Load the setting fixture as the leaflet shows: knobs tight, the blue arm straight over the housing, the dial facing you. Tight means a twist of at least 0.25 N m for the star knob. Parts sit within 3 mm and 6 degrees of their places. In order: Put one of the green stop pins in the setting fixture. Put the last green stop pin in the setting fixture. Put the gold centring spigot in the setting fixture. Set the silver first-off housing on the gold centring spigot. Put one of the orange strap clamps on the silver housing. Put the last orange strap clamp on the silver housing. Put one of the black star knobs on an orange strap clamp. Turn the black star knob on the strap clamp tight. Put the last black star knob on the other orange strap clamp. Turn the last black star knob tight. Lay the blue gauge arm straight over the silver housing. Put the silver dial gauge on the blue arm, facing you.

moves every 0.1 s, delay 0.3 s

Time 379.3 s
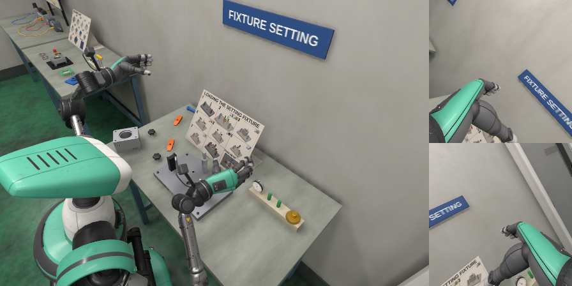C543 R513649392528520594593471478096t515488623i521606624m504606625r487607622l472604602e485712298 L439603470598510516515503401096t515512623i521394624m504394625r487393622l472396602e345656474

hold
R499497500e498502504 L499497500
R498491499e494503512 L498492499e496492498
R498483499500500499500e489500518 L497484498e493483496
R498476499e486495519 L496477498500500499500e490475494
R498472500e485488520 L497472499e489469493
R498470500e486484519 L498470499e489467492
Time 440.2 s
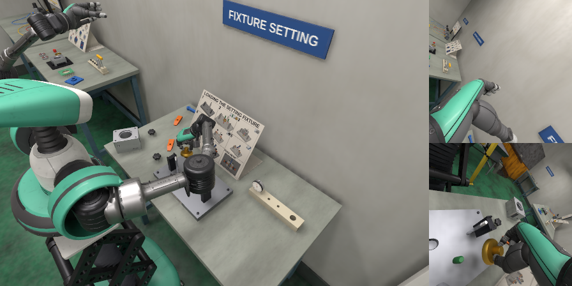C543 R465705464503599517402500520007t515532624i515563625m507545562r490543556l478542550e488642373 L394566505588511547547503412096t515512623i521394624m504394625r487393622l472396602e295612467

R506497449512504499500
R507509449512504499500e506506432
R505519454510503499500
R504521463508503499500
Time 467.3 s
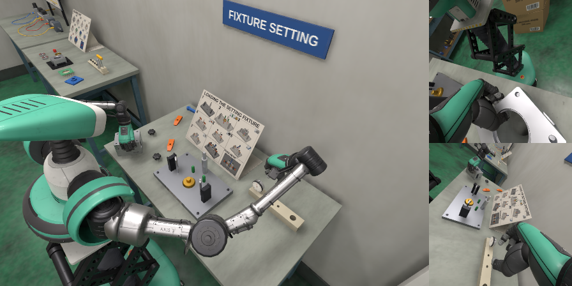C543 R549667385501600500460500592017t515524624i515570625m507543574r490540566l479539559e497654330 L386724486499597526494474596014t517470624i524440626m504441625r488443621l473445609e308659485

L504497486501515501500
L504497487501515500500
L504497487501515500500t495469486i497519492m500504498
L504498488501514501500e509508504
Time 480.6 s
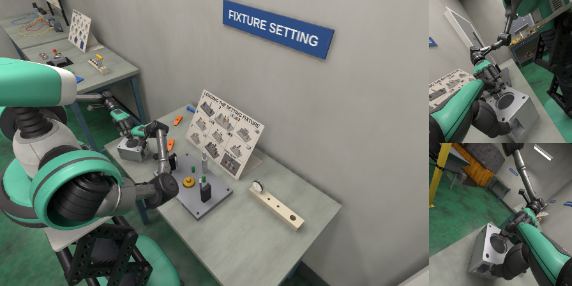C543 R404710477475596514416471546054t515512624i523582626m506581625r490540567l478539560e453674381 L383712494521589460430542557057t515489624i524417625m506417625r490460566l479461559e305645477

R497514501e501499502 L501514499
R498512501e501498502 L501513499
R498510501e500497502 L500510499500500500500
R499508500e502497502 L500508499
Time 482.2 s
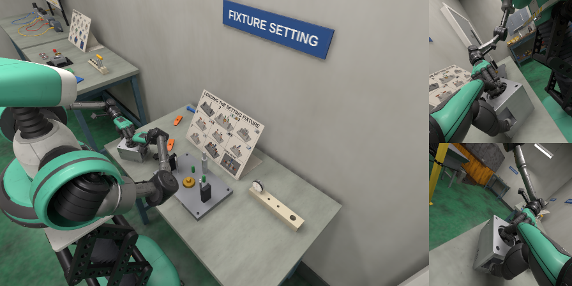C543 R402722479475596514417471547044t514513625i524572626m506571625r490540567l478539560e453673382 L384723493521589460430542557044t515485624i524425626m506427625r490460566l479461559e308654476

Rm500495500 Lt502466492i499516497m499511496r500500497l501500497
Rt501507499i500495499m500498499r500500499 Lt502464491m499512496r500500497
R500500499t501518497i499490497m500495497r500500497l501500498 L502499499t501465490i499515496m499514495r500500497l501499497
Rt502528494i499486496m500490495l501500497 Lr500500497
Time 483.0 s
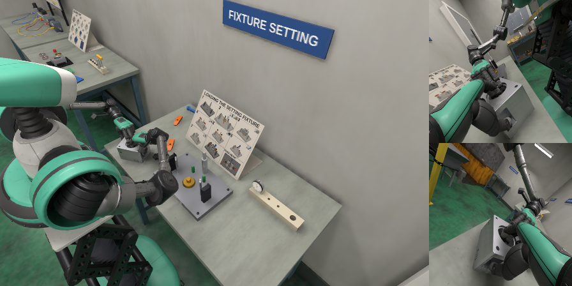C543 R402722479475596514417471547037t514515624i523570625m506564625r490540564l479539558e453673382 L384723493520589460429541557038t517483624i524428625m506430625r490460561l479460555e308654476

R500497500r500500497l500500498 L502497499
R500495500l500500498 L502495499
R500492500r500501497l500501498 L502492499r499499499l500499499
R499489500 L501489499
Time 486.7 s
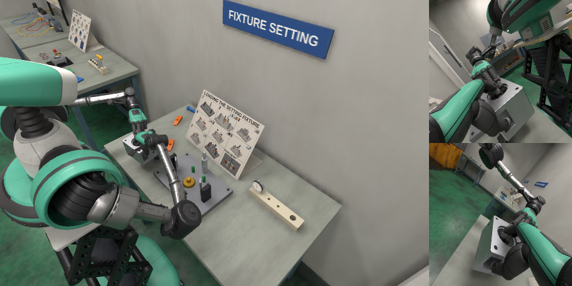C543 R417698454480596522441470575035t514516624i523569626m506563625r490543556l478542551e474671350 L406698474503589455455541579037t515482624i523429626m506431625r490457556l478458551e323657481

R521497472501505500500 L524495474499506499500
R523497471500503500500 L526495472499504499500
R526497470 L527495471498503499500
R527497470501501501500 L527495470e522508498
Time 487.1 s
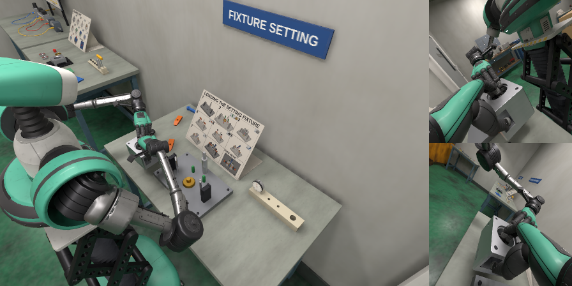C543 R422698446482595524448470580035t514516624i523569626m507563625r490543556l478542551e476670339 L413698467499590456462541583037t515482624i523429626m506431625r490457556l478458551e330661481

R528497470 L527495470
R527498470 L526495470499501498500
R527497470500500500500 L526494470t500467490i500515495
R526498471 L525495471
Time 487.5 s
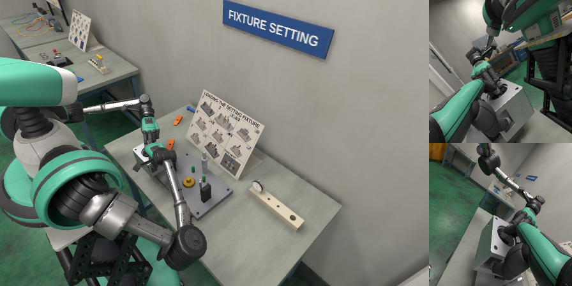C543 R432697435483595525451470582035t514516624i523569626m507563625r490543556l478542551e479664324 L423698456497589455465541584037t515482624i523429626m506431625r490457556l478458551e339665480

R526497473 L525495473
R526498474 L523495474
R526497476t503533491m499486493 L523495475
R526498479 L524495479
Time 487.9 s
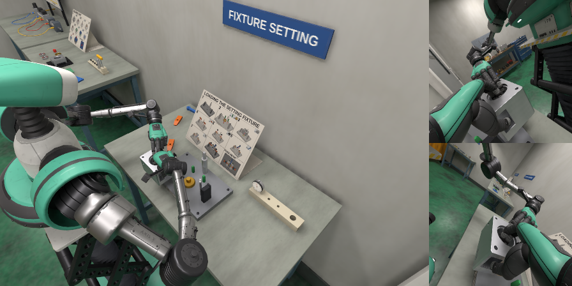C543 R443697423483595525451470582035t513516624i523569626m507563625r490543556l478542551e480654310 L434697444497590456466541585038t515482624i523429625m506431625r490457556l478458551e348668478

R527498484 L525495484
R527498493 L526495493
R527498502e503498504 L525495501498501498500
R525498509 L523495509
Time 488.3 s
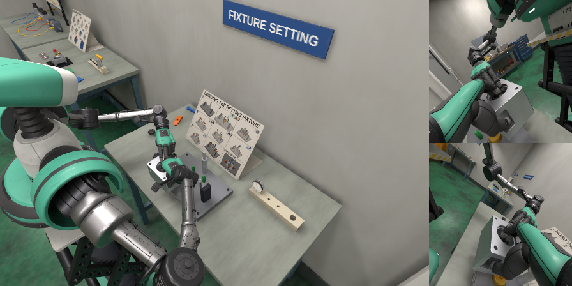C543 R452697413483595525451470582035t514516624i524569626m507564625r490543556l478542551e479645301 L444697435497590456466541585038t515482624i523428625m506431625r490457556l478458551e357671475

R522498513 L520495513
R519498515t504533491m498485492 L517496515
R516499515 L515497514
R514501513 L513499513
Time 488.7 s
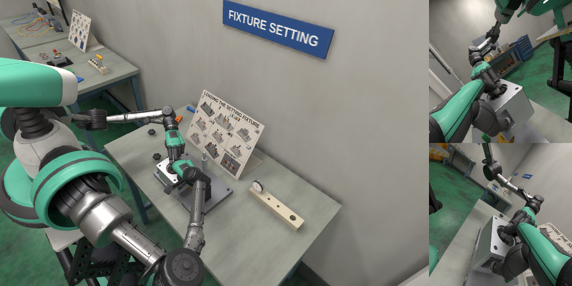C543 R463697413483595524450470582035t514516624i524569626m507564625r490543556l478542551e479643301 L454697434498590455466541585038t515482624i523428625m506431625r490457556l478458551e368670473

R512503512 L511501512
R508506509 L508504509
R505508506 L504506506e507496498
R502509503 L501507502e504499498
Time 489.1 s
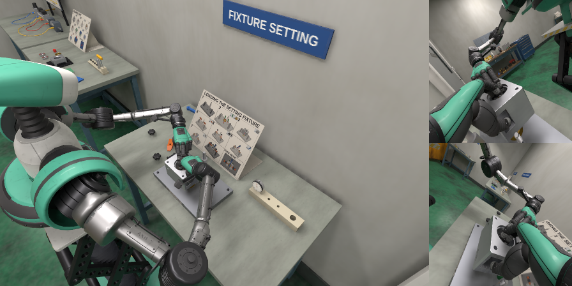C543 R471698419483595524450470582035t514516624i524569626m506564625r490543556l478542551e481650308 L462698440498589455466541584038t515482624i523428625m506431625r490457556l478458551e377666471

R500507501 L499506501e502500498
R499504500 Le501501499
L498498499
hold
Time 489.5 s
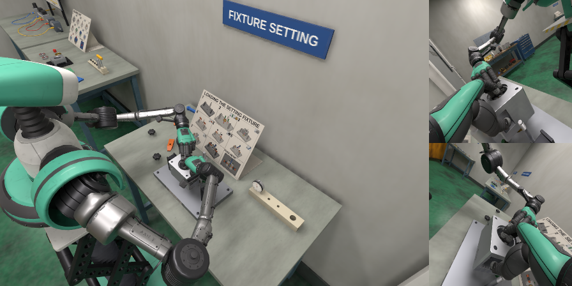C543 R473702422483595524450470582035t514516624i524569626m506564625r490543556l478542551e481652310 L464702443498590455466541584038t515483624i523428625m506431625r490457556l478458551e379665470

R499497499
hold
R498498499500501499500 L497496499
R497499499 L497498499497501498500
R496500499 L496500499
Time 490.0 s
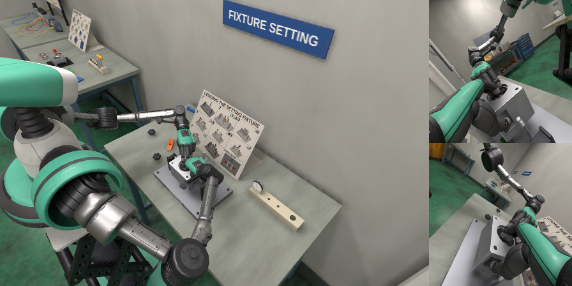C543 R473704422483595524450470582035t514516624i524569626m506564625r490543556l478542551e481653311 L464704443498590456466541585038t515483624i523428625m506431625r490457556l478458551e379666470

R497502499500501500500 L497501499497502498500
R498502499 L497501500
R498503500 L498501500
R499503500 L498502499
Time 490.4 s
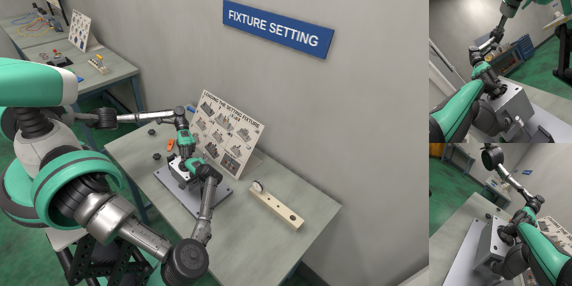C543 R472705421484596524451472582035t514516624i524569626m506564625r490543556l478542551e481653311 L464705442498589455466542584038t515483624i523428625m506431625r490457556l478458551e379666469

R499504500 L498502499
R499503499 L498501499
R499503500 L498501500t501467491
R500503500 L499502500
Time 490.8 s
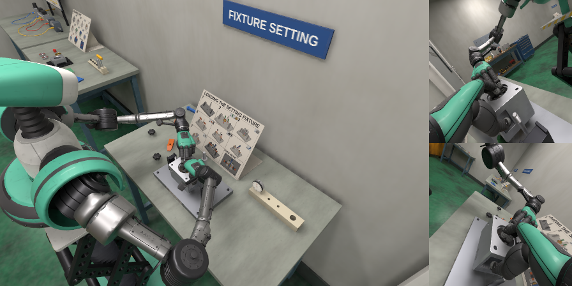C543 R472707422484596523451472583035t514516624i524569626m506564625r490543556l478542551e481653311 L464707443498589454467543584038t515483624i523428625m506431625r490457556l478458551e379667469

R500504500 L499502500
R499504500 L499502500
R499503500 L498502500
R499503500 L498501499
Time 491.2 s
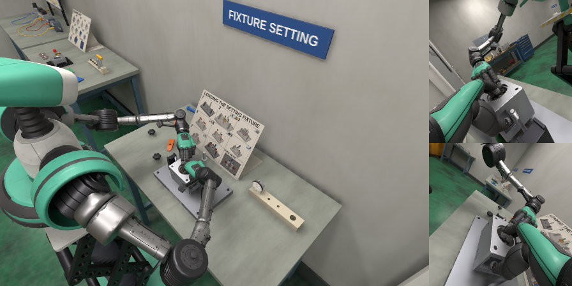C543 R472710422484596523451472583035t514516624i524569626m506564625r490543556l478542551e480655311 L464710443498589454467543584038t515483624i523428625m506432625r490457556l478458551e380667468

R500503500 L498501499
R500503500 L499502500
R500503500 L499502500
R499503499 L499502499
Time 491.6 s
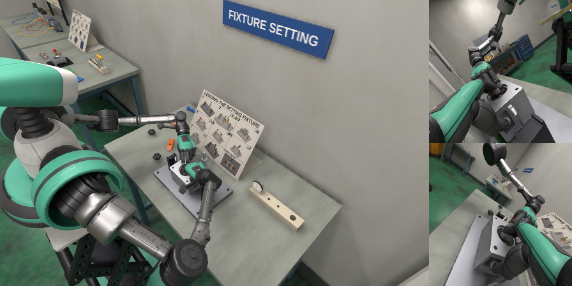C543 R472712422484596523451472583035t514516624i524569626m505564625r490543556l478542551e480656312 L464712443498589454467543584038t515483624i523429625m506432625r490457556l478458551e381667467

R499503499t504533491m500486493 L498502499
R499503499 L498502499
R499503499 L498502499
R499504499 L498502499
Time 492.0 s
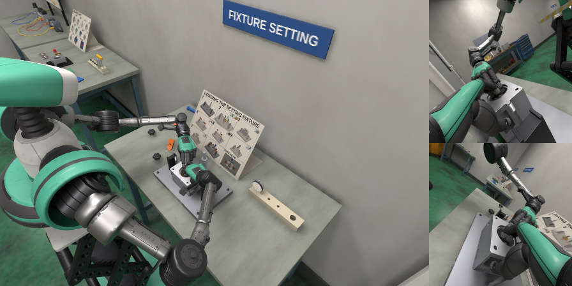C543 R473714422484596523451472583035t514516624i524569626m505564625r490543556l478542551e479657312 L464714443498589454467543584038t515483624i523429625m506432625r490457556l478458551e382667466

R498504498 L498502498
R499497499500500500500 L499496500500500499500
R498497498
hold
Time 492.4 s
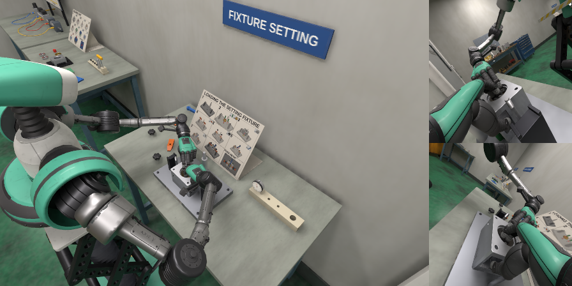C543 R473715422485596524452472583035t515517624i524569626m507564625r490543556l478542551e479657313 L464716443499589454467543584037t515483624i523429625m506432625r490457556l478458551e382667466

hold
hold
hold
R499497499500500500500
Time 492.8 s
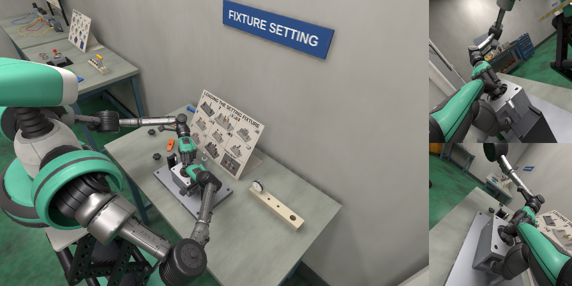C543 R473715422485596523452472583035t515517624i524569626m507564625r490543556l478542551e479657313 L465716443499589455467543584037t515483624i523429625m507432625r490457556l478458551e382668466

hold
hold
hold
Rt503530492 Lt499469492i499514496m499512495
R499499499t501515498i499492498m499493497 L499500498499501500500t499484498i500507499m499506498
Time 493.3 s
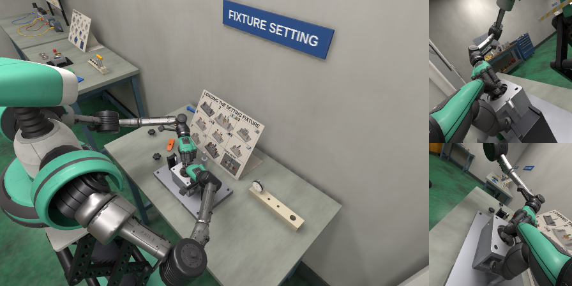C543 R473715422485596523452473583035t515517624i524569626m507564625r490543556l478542551e479657313 L465716443499589455467543584037t515483624i523429625m507432625r490457556l478458551e382668466

Rt500499500i500501500m500500501 Lt500501500i501500500m501500500
Rm500501500 Li500499500m500499500
Rt500499500i500502500m500502500 Lt500501500i500498500m500498500
Rt500499500i500502500m500502499 Li500498500m500497500
Rt500498500i500503500m500503500 L499500500t500502500i500497500m500496500
Rt501497500i500506500m500509500r500499502l500500502 Li500495500m500492500r500501502l500501503
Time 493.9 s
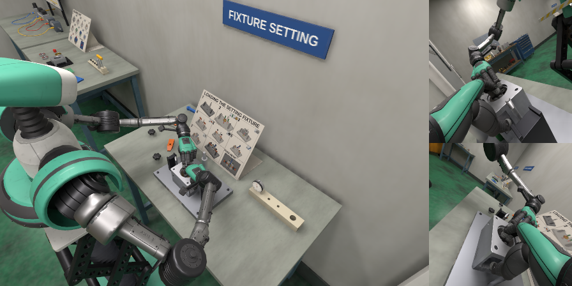C543 R473715422485596523452473583039t515514624i524571626m507566626r490543556l478542551e479657313 L464715443499589454467543584042t515486624i523427625m507431625r490457556l478458551e383667466

Rt500499500i500504500m500509500r500498506l501498505 Lr500502506
Rt500503500r500499504l500499503 Lt500498500r500501505l501503504
Rt500505500r500497504l501498505 Lr500501503l501501504
R500498499i500499499r500498504 L500498500r500502503l500501504
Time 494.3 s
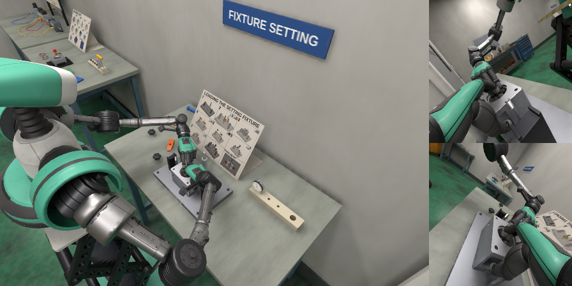C543 R473715422485596523452472583045t515513624i524575626m507570625r490543556l478542551e479657313 L464715443499589454468543584047t515487625i523424625m507426626r490457556l478459552e383667466

R499494499501499500500l501499504 L499494501t500498500r500502503
R500488498t500502500l500500502 L499488502r500500502l500500502
R501483496t500503500r500500502 L498483504t499498500r500500502
R504478494r500501501 L497477507t499499500
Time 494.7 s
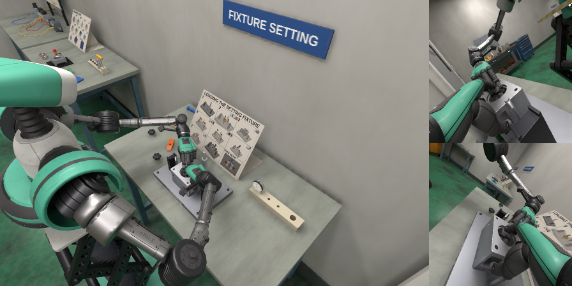C543 R473715422485596523452472583046t515515624i524577626m507576625r490539563l479539557e479657313 L464715443499589454468543584049t515486625i523422625m507422625r490460562l479461557e383667466

R505473491t500501500r500501501 L496473510r500500502
R507471488 L495471513r500499501
R509471485t500499500 L493472516
R510475484500500501500 L493475517
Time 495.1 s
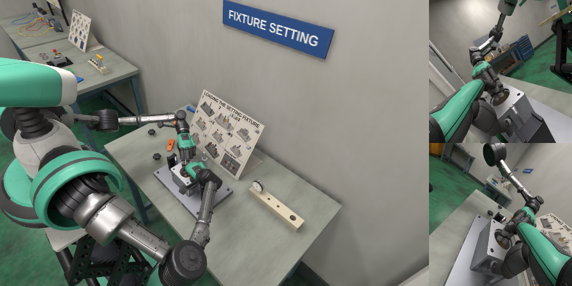C543 R473709421485596524451472583044t515518624i524577625m507577625r490540565l478539559e480654310 L463709445499589454467543584048t515485625i523422625m507422625r490461565l478461559e381667468

R509480485 L494480516
R506488490 L496487511
R502495495500500500500
R500498499
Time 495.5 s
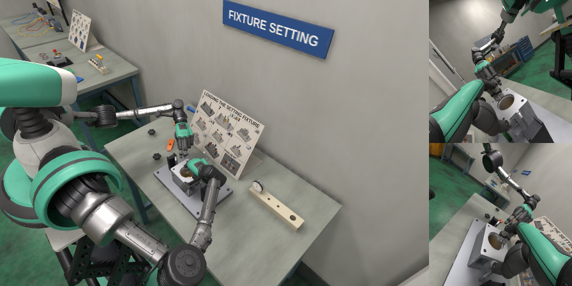C543 R476698415485596524451472583044t515517624i524576625m507577625r490540566l478539559e480647305 L461698451499589454467543584048t515484625i523422625m507422625r490460566l478461559e378664472

hold
hold
R505490499500499500500 L495496509502496500500t500499500m500501500
R512479498499498499500 L491495518503492500500i500501500
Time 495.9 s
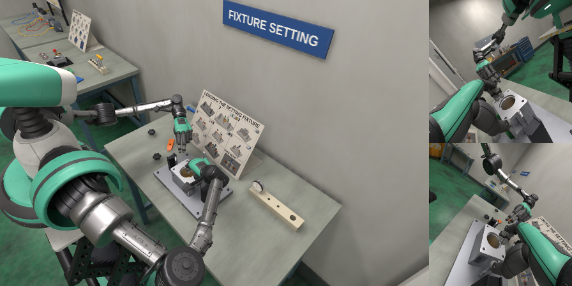C543 R478695412484596524451471583044t515517624i524576625m507577625r490540566l478539559e480644302 L460695454499589454468543584048t515484625i523422625m507422625r490460566l478461559e378663473

R524471496497496498500 L486500527505487500500e470501514
R532469495496493497500 L484509529506485501500e465502513
R540469493495491497500 L485513529507482501500
R543471492494490496500 L487515526507481502500
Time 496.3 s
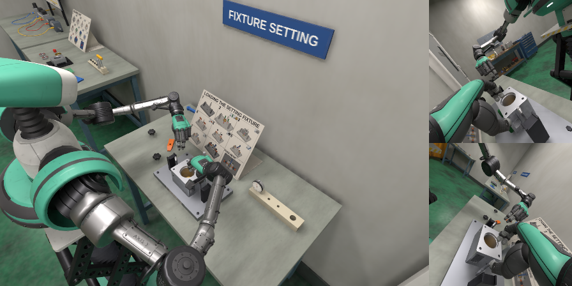C543 R481690412485596523450473582044t515517624i524576625m507577625r490540566l478539559e480643303 L458694458502590456462541583046t515484625i523422625m507423625r490460566l478461559e374663475

R545471492494490495500 L488513523507481502500
R544471492494489495500 L488512522507482503500
R544472492494489494500e514491534 L489512521507482503500
R544472492494489494500 L489512522507482503500
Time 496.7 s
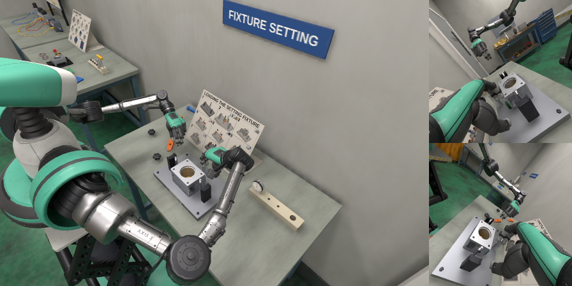C543 R497678408487598514439481577044t515517624i524576625m507577625r490540566l479539559e484643309 L453699470509594467441532574046t515484625i523423625m507423625r490460566l478461559e360664480

R544472492495490494500 L489513522507482503500
R544474492495490494500 L489512522507481504500
R543479492496492494500 L490512521506481505500
R539485493496493495500 L490513521506482505500
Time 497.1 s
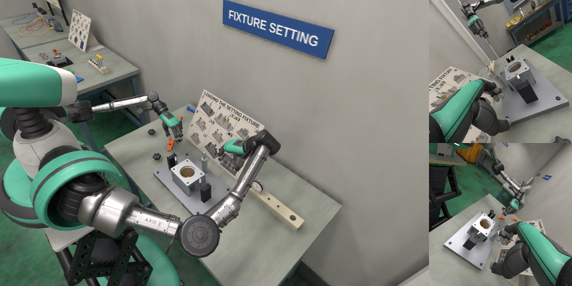C543 R515667404493600506427491568044t515517624i524576625m507577625r490540566l479539559e490641322 L449705479512597479423522560046t515484625i523423625m507423625r490460566l478461559e348664481

R530497494497496496500 L489513523505482505500
R520507496498498497500 L488514524505482506500
R510509497499499498500 L488515526505481506500
L488516526505482506500
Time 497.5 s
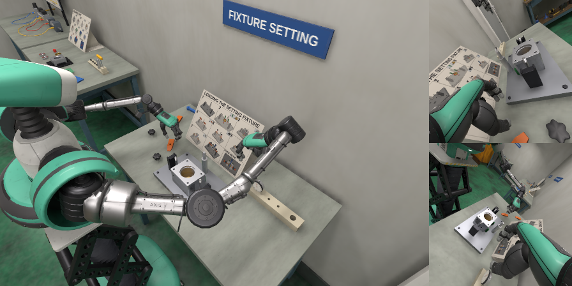C543 R532659401498600501420498560044t515517624i524576625m507577625r490540566l479539559e493634337 L445710488509599490409512540046t515484625i523423625m507423625r490460566l478461559e340663482

L489517524504485505500
R500500500 L491516520502489504500
L494510513501494502500
hold
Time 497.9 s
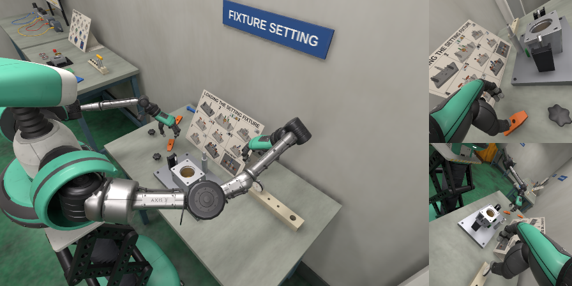C543 R536661400500600500419500559044t515517624i524576625m507577625r490540566l479539559e493632342 L440716499502600498401503516046t515484625i523423625m507423625r490460566l478461559e336662482

hold
L500499499501500500500
hold
hold
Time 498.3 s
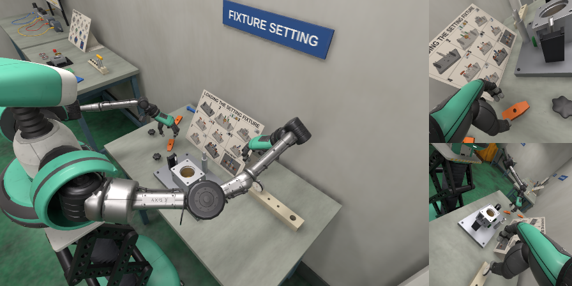C543 R536662400500600500419500559044t515517624i524576625m507577625r490540566l479539559e493632342 L438720503500600499400500508046t515484625i523423625m507423625r490460566l478461559e335662482

L500500500
L500505500
L501514500
L501522499499500501500e505504498
L501526499
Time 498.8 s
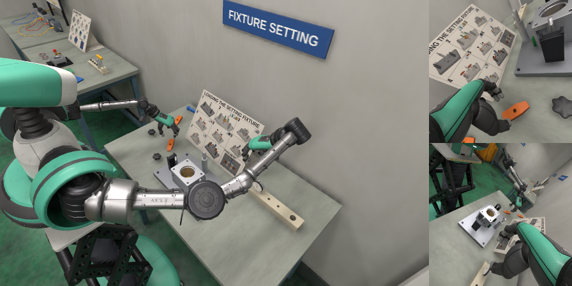C543 R536662400500600500419500559044t515517624i524576625m507577625r490540566l479539559e493632342 L438720503500600500400500508046t515484625i523423625m507423625r490460566l478461559e335662482

L500524499
L499522499
L500516500
L500511500
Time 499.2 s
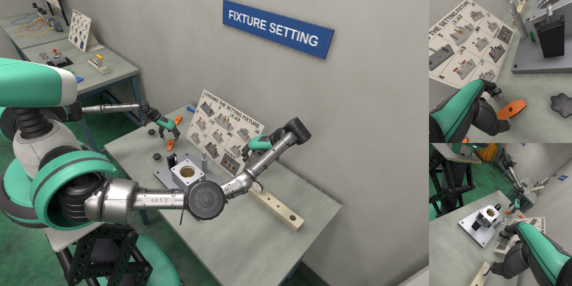C543 R536662400500600500419501559044t515517624i524576625m507577625r490540566l479539559e493632342 L438727503499600499400499508046t515484625i523423625m507423625r490460566l478461559e337664481

L500506500
L500503500
hold
hold
